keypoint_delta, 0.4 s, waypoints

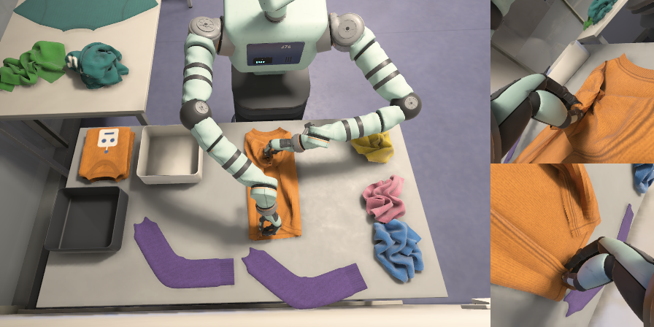R 28 1010 227, -49 81 -31, 86 39 -34, 0, tips 13 36 103, 18 47 105, 3 46 104. L 65 997 509, -34 94 -1, 94 34 -1, 0, tips 13 -34 103, 17 -47 105, 3 -44 104. Base. Camera 1797, -3 91 42, 100 3 0

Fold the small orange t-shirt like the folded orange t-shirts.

R506501500t501510496i499491496m500498499 L504501501501500500501500500t502489496i500511496m500502499 B500500500
